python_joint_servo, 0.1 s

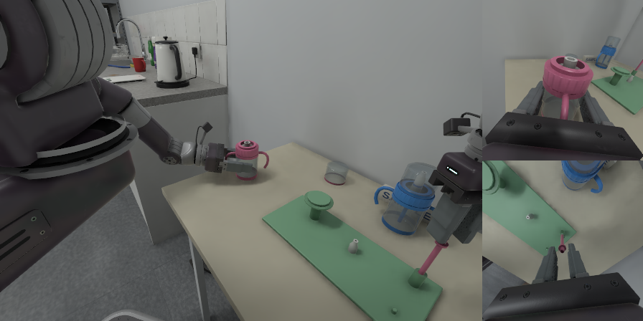R joints 72 49 18 69 0 43 92, 213 -660 143, 0 -1 -100, 27 -96 1, 24. L joints -37 79 53 15 -43 -53 -158, 471 -281 54, 32 -93 -18, -95 -32 0, 66. Torso joints 760. Base. Camera -95 -421 399, 83 23 -51, 27 -96 0
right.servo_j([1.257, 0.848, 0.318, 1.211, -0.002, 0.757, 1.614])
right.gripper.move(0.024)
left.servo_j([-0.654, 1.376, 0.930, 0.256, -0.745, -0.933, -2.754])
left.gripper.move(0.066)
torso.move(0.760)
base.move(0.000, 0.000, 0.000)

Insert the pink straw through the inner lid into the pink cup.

right.servo_j([1.260, 0.870, 0.324, 1.200, 0.003, 0.737, 1.608])
left.servo_j([-0.654, 1.378, 0.929, 0.255, -0.745, -0.935, -2.754])
left.gripper.move(0.060)
